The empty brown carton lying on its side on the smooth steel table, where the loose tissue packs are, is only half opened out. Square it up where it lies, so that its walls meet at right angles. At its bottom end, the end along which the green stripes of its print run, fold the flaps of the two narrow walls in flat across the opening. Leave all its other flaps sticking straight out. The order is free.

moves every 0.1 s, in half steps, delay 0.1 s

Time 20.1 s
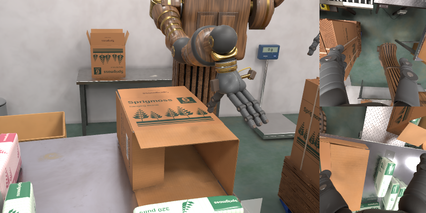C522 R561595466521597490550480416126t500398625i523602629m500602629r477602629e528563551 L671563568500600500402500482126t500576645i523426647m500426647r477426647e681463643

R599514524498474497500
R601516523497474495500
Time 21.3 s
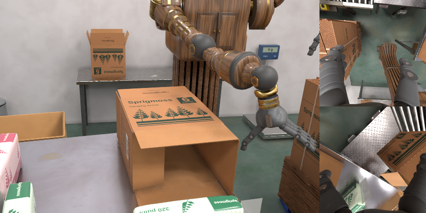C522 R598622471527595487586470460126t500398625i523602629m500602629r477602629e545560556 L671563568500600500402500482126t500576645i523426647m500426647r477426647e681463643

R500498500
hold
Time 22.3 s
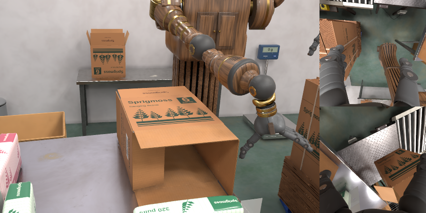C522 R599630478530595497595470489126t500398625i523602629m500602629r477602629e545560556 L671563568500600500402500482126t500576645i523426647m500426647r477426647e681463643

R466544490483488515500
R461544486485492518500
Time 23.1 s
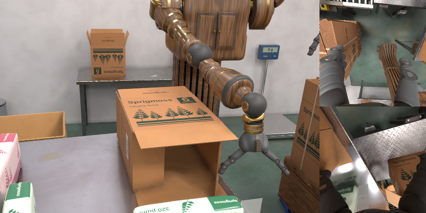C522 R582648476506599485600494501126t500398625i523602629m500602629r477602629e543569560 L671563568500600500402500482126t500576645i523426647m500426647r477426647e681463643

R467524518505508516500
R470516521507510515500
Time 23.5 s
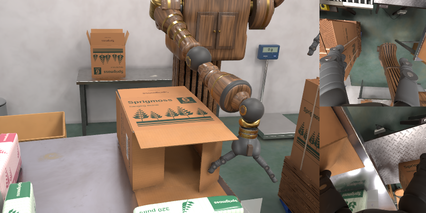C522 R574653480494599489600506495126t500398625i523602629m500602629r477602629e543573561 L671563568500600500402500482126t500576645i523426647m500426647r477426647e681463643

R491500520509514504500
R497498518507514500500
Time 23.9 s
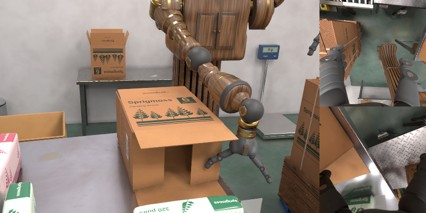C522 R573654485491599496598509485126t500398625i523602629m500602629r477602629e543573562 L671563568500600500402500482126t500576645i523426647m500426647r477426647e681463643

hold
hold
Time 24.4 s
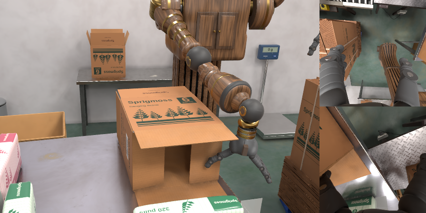C522 R573653485492600497598508483126t500398625i523602629m500602629r477602629e543573561 L671563568500600500402500482126t500576645i523426647m500426647r477426647e681463643

R542458484497508483500t500511510i500488507m500488508r500488508
R541454482496508482500t500510509i500488508m500488508r500488508
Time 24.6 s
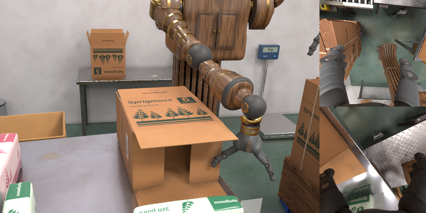C522 R578649483497600497598502480126t500405631i523592635m500593635r477593635e543570560 L671563568500600500402500482126t500576645i523426647m500426647r477426647e681463643

R540446480496510479500t500510508i500487509m500488508r500488508
R538438477496510479500t500513509i500488508m500486508r500486508
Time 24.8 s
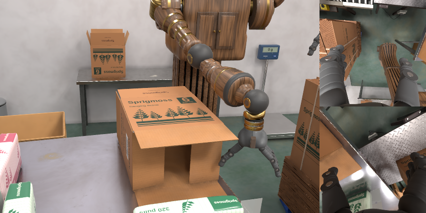C522 R583644481505600495597494476126t500409636i523586639m500586639r477586639e544570560 L671563568500600500402500482126t500576645i523426647m500426647r477426647e681463643

R536430475495510480500t500506504i500498501m500498501r500498501
R535422476494512478500t500510505i500497501m500496502r500496502
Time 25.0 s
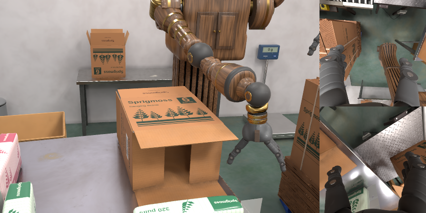C522 R587637478512599493595486473126t500416640i523579644m500579644r477579644e544569560 L671563568500600500402500482126t500576645i523426647m500426647r477426647e681463643

R522410479496516479500t500505502i500496502
R508400483498518482500t500505502i500496502m500496502r500496502
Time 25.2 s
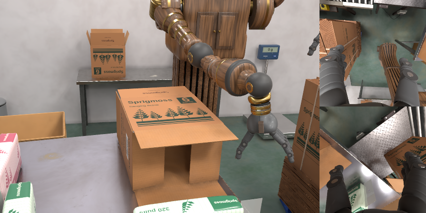C522 R591627476520597490592478468126t500420642i523579644m500579644r477579644e544568560 L671563568500600500402500482126t500576645i523426647m500426647r477426647e681463643

R498394485500518484500t500502501i500497502m500497502r500497502
R487396487500518484500i500498502m500497502r500497502
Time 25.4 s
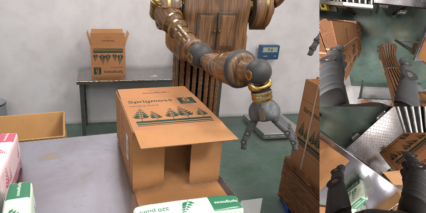C522 R591616474526596488588472462126t500423643i523576645m500576645r477576645e544569560 L671563568500600500402500482126t500576645i523426647m500426647r477426647e681463643

R473398486500518484500t500502501
R457406484498518482500t500507503i500495502m500496502r500496502
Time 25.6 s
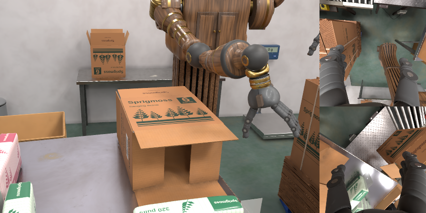C522 R590604472530594485583466456126t500423644i523576646m500575646r477575646e542568559 L671563568500600500402500482126t500576645i523426647m500426647r477426647e681463643

R437420482497518483500t500501501i500499500m500499500r500499500
R419434482498518485500
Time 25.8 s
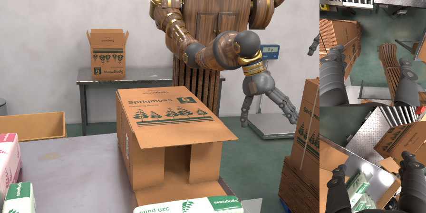C522 R584594470536592482577460450126t500426645i523573647m500573647r477573647e539569558 L671563568500600500402500482126t500576645i523426647m500426647r477426647e681463643

R407448482496518486500
R401460483496516486500m500501500r500501500
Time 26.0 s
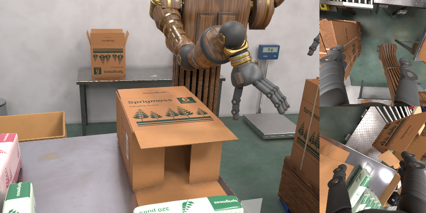C522 R575587468539589478571455446126t500425645i523574647m500573647r477573647e534571556 L671563568500600500402500482126t500576645i523426647m500426647r477426647e681463643

R397470486494516487500
R397472486494516490500
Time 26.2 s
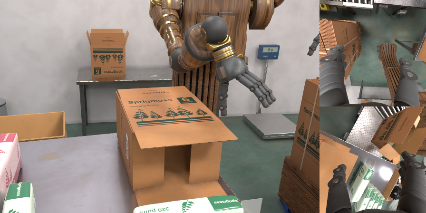C522 R564583466543587474565450442126t500424645i523574646m500574646r477574646e526573555 L671563568500600500402500482126t500576645i523426647m500426647r477426647e681463643

R396478491494514490500
R395480494494514490500
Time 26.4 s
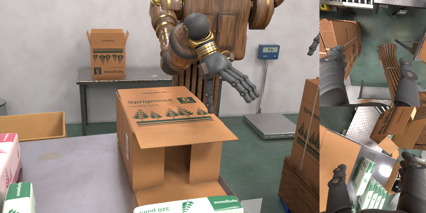C522 R552580464544584469559446440126t500424645i523574646m500574647r477574647e517576555 L671563568500600500402500482126t500576645i523426647m500426647r477426647e681463643

R394486495494516490500
R392486496492516491500
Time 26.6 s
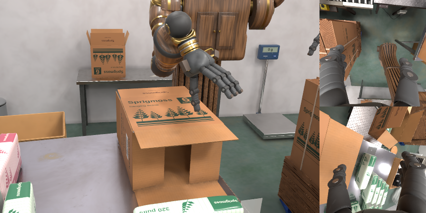C522 R540578464545581464554443438126t500424645i523574646m500574647r477574647e508578555 L671563568500600500402500482126t500576645i523426647m500426647r477426647e681463643

R392490500492516491500
R394490504492516491500
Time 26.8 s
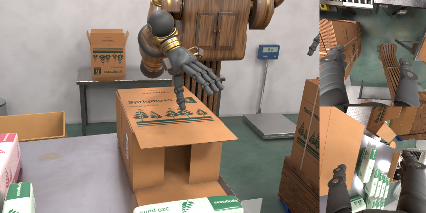C522 R528577463546579459548439437126t500424645i523574646m500574647r477574647e498580557 L671563568500600500402500482126t500576645i523426647m500426647r477426647e681463643

R394494507492516491500
R393498509490518492500
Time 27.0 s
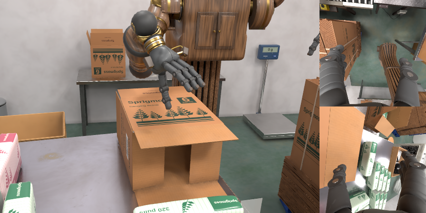C522 R516576464546576453541435436126t500424645i523574646m500574647r477574647e487581560 L671563568500600500402500482126t500576645i523426647m500426647r477426647e681463643

R394504515490518492500
R395512520489520490500
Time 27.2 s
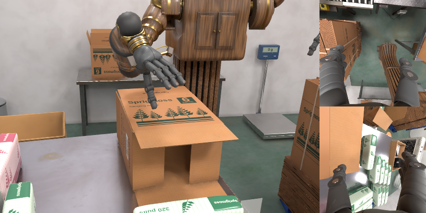C522 R504576465545572447535432436126t500424645i523574646m500574647r477574647e476582564 L671563568500600500402500482126t500576645i523426647m500426647r477426647e681463643

R400526524487522489500
R406538530485524491500
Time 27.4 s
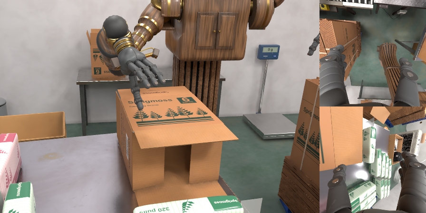C522 R493578467543568441527428436126t500424645i523574646m500574647r477574647e464583572 L671563568500600500402500482126t500576645i523426647m500426647r477426647e681463643

R418546534485524491500
R430550536485522491500
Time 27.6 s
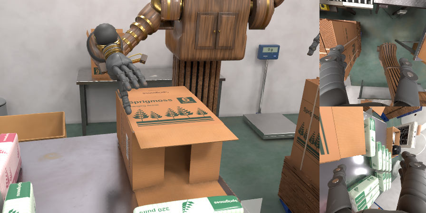C522 R482582470539563433518423439126t500424645i523574646m500574647r477574647e451583583 L671563568500600500402500482126t500576645i523426647m500426647r477426647e681463643

R442552536488520491500
R447554537489518490500
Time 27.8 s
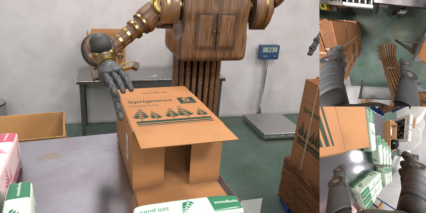C522 R475588474536558427511420442126t500424645i523574646m500574647r477574647e441580595 L671563568500600500402500482126t500576645i523426647m500426647r477426647e681463643

R452558536489516490500
R453560538489514490500 L499500498
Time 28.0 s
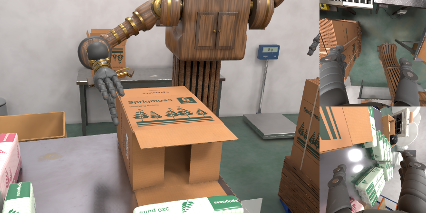C522 R470594478533554422504417444126t500424645i523574646m500574647r477574647e433575604 L671563569500600500402500482126t500576645i523426647m500426647r477426647e681463643

R454560540489514490500
R456560543491512489500
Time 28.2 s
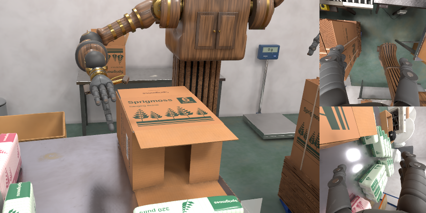C522 R464601482530549418497415448126t500424645i523574646m500574647r477574647e427569611 L671563568500600500402500483126t500576645i523426647m500426647r477426647e681463643

R458560547490510487500
R456558550490508487500
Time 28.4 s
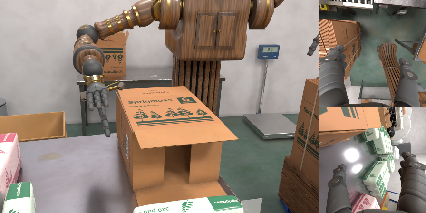C522 R459608487529545415491413451126t500424645i523574646m500574647r477574647e423562616 L671563568500600500402500483126t500576645i523426647m500426647r477426647e681463642

R456556558489506486500
R456556562489504486500
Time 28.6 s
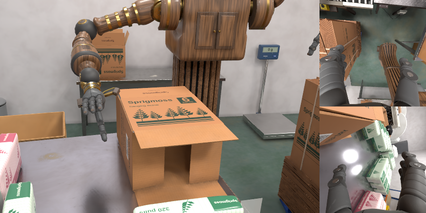C522 R455614493529540413486412455126t500424645i523574646m500574647r477574647e421557619 L671563568500600500402500482126t500576645i523426647m500426647r477426647e681463643

R457556571491502485500
R456556578491502482500
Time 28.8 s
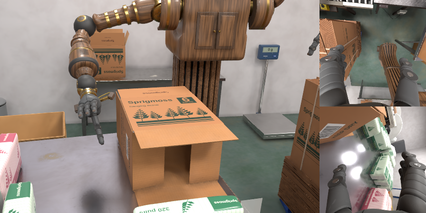C522 R450621500530535411480411459126t500424645i523574646m500574647r477574647e419553621 L671563568500600500402500482126t500576645i523426647m500426647r477426647e681463643

R461550585491500482500
R464546590492500484500
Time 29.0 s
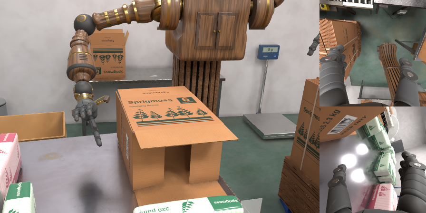C522 R445627509531529410473412462126t500424645i523574646m500574647r477574647e419552624 L671563568500600500402500482126t500576645i523426647m500426647r477426647e681463643

R466542594495500484500
R470538596495500484500
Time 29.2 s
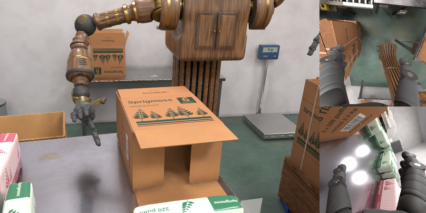C522 R441632519533525409468412464126t500424645i523574646m500574647r477574647e419553628 L671563568500600500402500482126t500576645i523426647m500426647r477426647e682463643

R473534598495498484500
R476530599495498484500
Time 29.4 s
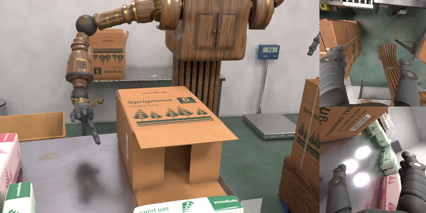C522 R438636530535521409462414466126t500424645i523574646m500574647r477574647e419554633 L671563568500600500402500482126t500576645i523426647m500426647r477426647e682463643

R478526602497498483500
R482524605497498483500 L499498503
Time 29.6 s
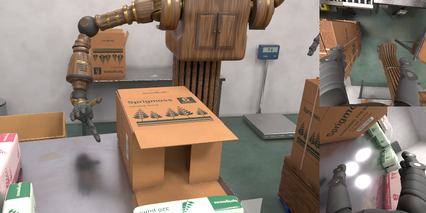C522 R435639542536518409457416467126t500424645i523574646m500574647r477574647e420556639 L671563568500600500402500483126t500576645i523426647m500426647r477426647e681463643

R491524604496498482500 L501498502
R498522600497498480500
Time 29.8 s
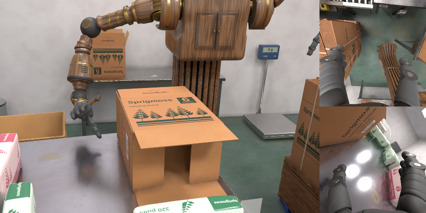C522 R433642554538514409452419468126t500424645i523574646m500574647r477574647e421557645 L671563569500600500402500483126t500576645i523426647m500426647r477426647e681463643

R511520599497498480500
R525520597496498479500
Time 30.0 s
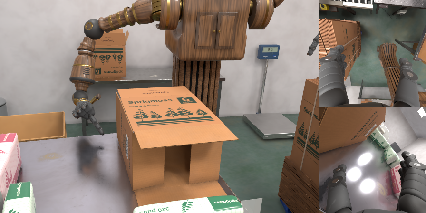C522 R434644565540510409446422468126t500424645i523574646m500574647r477574647e424561652 L671563568500600500402500482126t500576645i523426647m500426647r477426647e681463643

R543518593495500477500
R552516581498500478500
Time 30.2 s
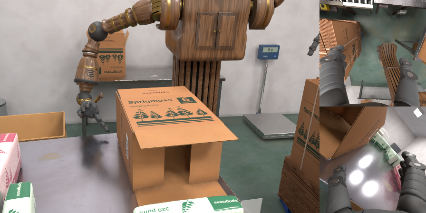C522 R437646575540505409440427469126t500424645i523574646m500574647r477574647e427564659 L671563568500600500402500482126t500576645i523426647m500426647r477426647e681463643

R535510549499498487500
R510504517500498496500
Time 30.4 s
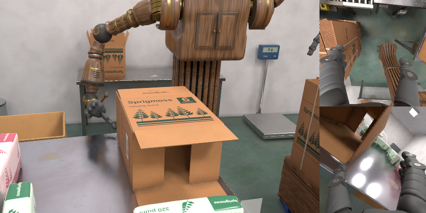C522 R443648584541501409434431470126t500424645i523574646m500574647r477574647e431567666 L671563569500600500402500482126t500576645i523426647m500426647r477426647e681463643

R499500498
R498500497500500500500
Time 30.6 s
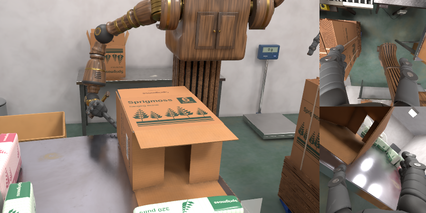C522 R443648585541501409434432469126t500424645i523574646m500574647r477574647e433568668 L671563569500600500402500482126t500576645i523426647m500426647r477426647e681463643

R507500503499500498500
R541504524499500491500
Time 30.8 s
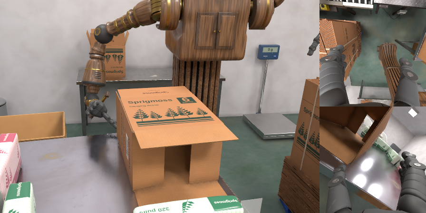C522 R443648584541501409433432469126t500424645i523574646m500574647r477574647e433568668 L671563568500600500402500482126t500576645i523426647m500426647r477426647e681463643

R577508545498500482500
R595510547501500478500
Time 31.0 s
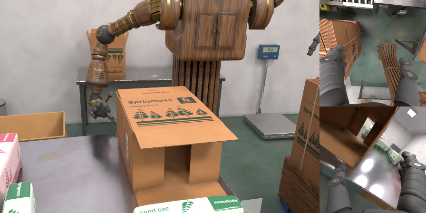C522 R449649588541499409430435470126t500424645i523574646m500574647r477574647e435569670 L671563568500600500402500482126t500576645i523426647m500426647r477426647e681463643

R601508539501500478500
R603506526504500479500
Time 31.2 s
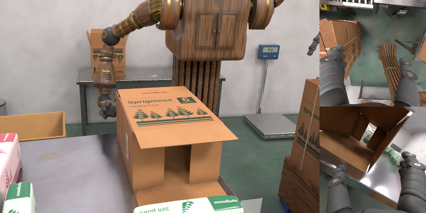C522 R460650593540495409425441470126t500424645i523574646m500574647r477574647e440572677 L671563569500600500402500482126t500576645i523426647m500426647r477426647e681463643

R603502512506500480500
R600498488507498481500
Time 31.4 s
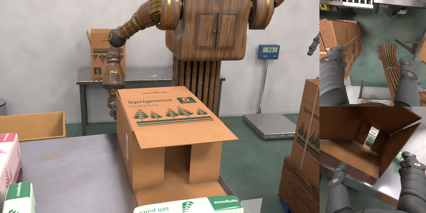C522 R472650595539493408420448470126t500424645i523574646m500574647r477574647e447576683 L671563568500600500402500482126t500576645i523426647m500426647r477426647e681463643

R595494463507498481500
R583490440508498483500
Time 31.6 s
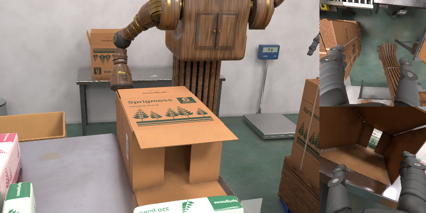C522 R483650593539493408417455468126t500424645i523574646m500574647r477574647e454578687 L671563568500600500402500482126t500576645i523426647m500426647r477426647e681463643

R571488424509496485500
R560488414509496485500
